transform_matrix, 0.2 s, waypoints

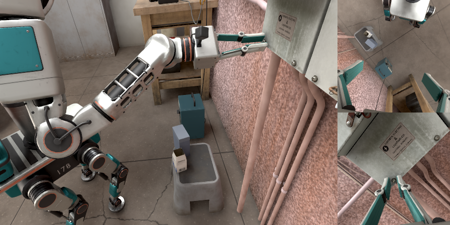R 493 -685 931, 70 -71 0, -58 -57 -57, 19. L 492 -56 1061, 0 0 -100, 0 100 0, 144. Camera -75 -892 1129, 56 58 -59, 67 -74 -9
right matrix: -0.409 -0.583 0.702 0.493 -0.403 -0.574 -0.713 -0.685 0.819 -0.574 0.000 0.931; gripper: 0.019
left matrix: -1.000 -0.001 0.001 0.492 -0.001 1.000 0.000 -0.056 -0.001 0.000 -1.000 1.061; gripper: 0.144

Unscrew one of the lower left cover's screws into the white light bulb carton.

right matrix: -0.615 -0.363 0.700 0.494 -0.598 -0.364 -0.714 -0.685 0.514 -0.858 0.006 0.931
